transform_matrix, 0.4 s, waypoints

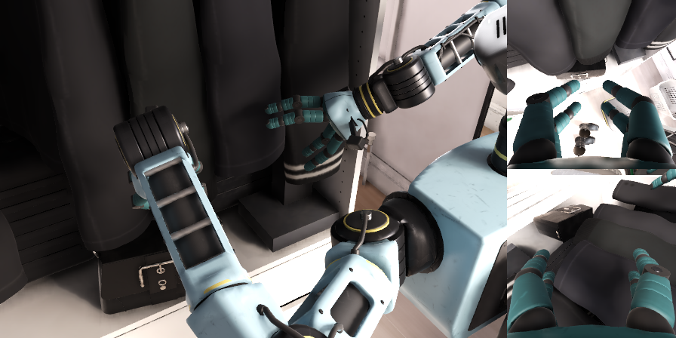R 366 163 415, 48 68 -55, 13 57 81, 112, tips 19 -66 131, 19 66 131, -19 66 131, -19 -66 131. L 327 416 424, 52 -27 -81, -34 -93 8, 30, tips 19 23 131, 19 -23 131, -19 -23 131, -19 23 131. Camera -297 642 956, 68 -41 -60, -51 -86 1
right matrix: -0.865 0.127 0.485 0.366 0.464 0.568 0.680 0.163 -0.189 0.814 -0.550 0.415; gripper: 0.112; thumb: 0.019 -0.066 0.131; index: 0.019 0.066 0.131; middle: -0.019 0.066 0.131; ring: -0.019 -0.066 0.131
left matrix: 0.778 -0.345 0.525 0.327 -0.235 -0.935 -0.266 0.416 0.582 0.084 -0.809 0.424; gripper: 0.030; thumb: 0.019 0.023 0.131; index: 0.019 -0.023 0.131; middle: -0.019 -0.023 0.131; ring: -0.019 0.023 0.131

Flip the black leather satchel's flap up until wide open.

right matrix: -0.789 0.063 0.611 0.357 0.599 0.300 0.742 0.212 -0.137 0.952 -0.274 0.383
left matrix: 0.639 -0.442 0.629 0.345 -0.263 -0.895 -0.361 0.423 0.723 0.065 -0.688 0.429; ring: -0.019 0.024 0.131
